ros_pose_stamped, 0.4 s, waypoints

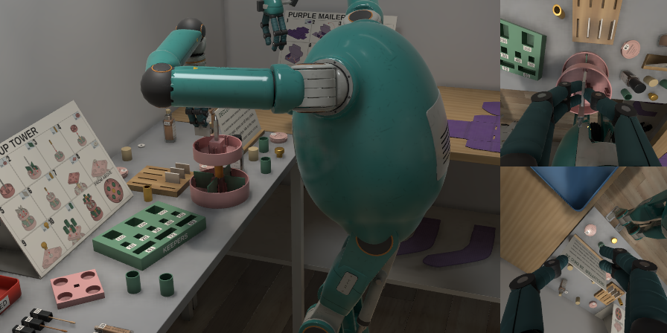R 338 -330 307, -1 0 -100, -72 69 1, 46, tips 0 -32 145, 12 31 147, -12 31 147. L 384 95 211, -8 5 -100, 3 -100 -5, 0, tips 0 7 145, 12 -8 146, -12 -8 146. Base. Camera -414 1702 914, 35 -84 -42, -93 -37 -4
right_pose: {position: {x: 0.3383, y: -0.3305, z: 0.3068}, orientation: {x: 0.393, y: -0.920, z: -0.001, w: 0.005}}
right_gripper: {position: 0.0459}
right_thumb: {thumb_x: 0.0000, thumb_y: -0.0319, thumb_z: 0.1453}
right_index: {index_x: 0.0115, index_y: 0.0313, index_z: 0.1468}
right_middle: {middle_x: -0.0115, middle_y: 0.0311, middle_z: 0.1466}
left_pose: {position: {x: 0.3843, y: 0.0948, z: 0.2111}, orientation: {x: -0.999, y: -0.015, z: 0.040, w: 0.024}}
left_gripper: {position: 0.0000}
left_thumb: {thumb_x: 0.0000, thumb_y: 0.0070, thumb_z: 0.1446}
left_index: {index_x: 0.0115, index_y: -0.0076, index_z: 0.1463}
left_middle: {middle_x: -0.0115, middle_y: -0.0081, middle_z: 0.1459}
base: {forward: 0.0000, left: 0.0000, turn_left: 0.000}

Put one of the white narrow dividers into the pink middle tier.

right_gripper: {position: 0.0460}
right_thumb: {thumb_x: 0.0000, thumb_y: -0.0322, thumb_z: 0.1452}
right_index: {index_x: 0.0115, index_y: 0.0314, index_z: 0.1467}
right_middle: {middle_x: -0.0115, middle_y: 0.0314, middle_z: 0.1465}
left_pose: {position: {x: 0.3829, y: 0.0961, z: 0.2039}, orientation: {x: -0.998, y: -0.018, z: 0.043, w: 0.035}}
left_gripper: {position: 0.0003}
left_thumb: {thumb_x: 0.0000, thumb_y: -0.0160, thumb_z: 0.1306}
left_index: {index_x: 0.0115, index_y: 0.0119, index_z: 0.1361}
left_middle: {middle_x: -0.0115, middle_y: 0.0103, middle_z: 0.1366}
base: {forward: -0.0001, left: 0.0000, turn_left: 0.000}
